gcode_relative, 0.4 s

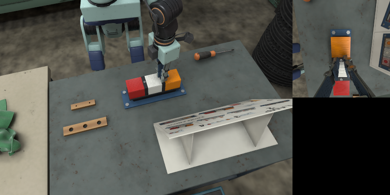R 466 213 118, 0 0 -100, 92 39 0, 16. Camera 908 128 720, -50 2 -86, 10 99 -4

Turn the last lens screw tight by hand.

G91 G1 X-0.5 Y-0.1 Z0.0 A-0.1 B0.2 C47.2 S16.0
